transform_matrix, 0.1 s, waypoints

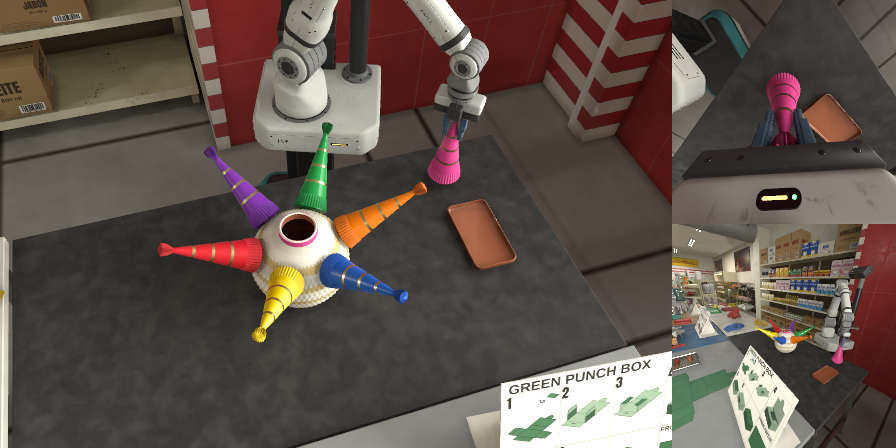R 249 399 188, -1 0 -100, 35 94 0, 27. Base. Camera 1399 169 1290, -61 -3 -79, -7 100 1
matrix: -0.936 0.352 -0.008 0.249 0.352 0.936 0.003 0.399 0.009 0.000 -1.000 0.188; gripper: 0.027
base: 0.000 0.000 0.000

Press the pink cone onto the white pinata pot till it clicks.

matrix: -0.940 0.342 0.004 0.296 0.342 0.940 0.005 0.351 -0.002 0.006 -1.000 0.258; gripper: 0.000
